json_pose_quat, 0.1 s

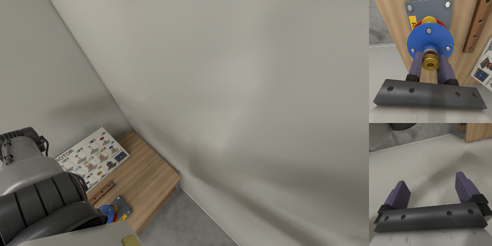R 189 -193 792, 0 0 -100, 0 100 0, 94. L -109 340 182, 0 0 -100, 25 97 0, 32. Base. Camera 213 47 960, 41 37 -83, 67 -74 0
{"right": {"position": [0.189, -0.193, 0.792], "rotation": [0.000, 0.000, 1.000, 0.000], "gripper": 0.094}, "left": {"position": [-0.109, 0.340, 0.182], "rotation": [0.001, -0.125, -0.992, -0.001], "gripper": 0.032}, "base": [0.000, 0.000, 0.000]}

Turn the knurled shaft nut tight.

{"left": {"position": [-0.108, 0.340, 0.182], "rotation": [0.001, -0.364, -0.932, -0.001], "gripper": 0.024}}
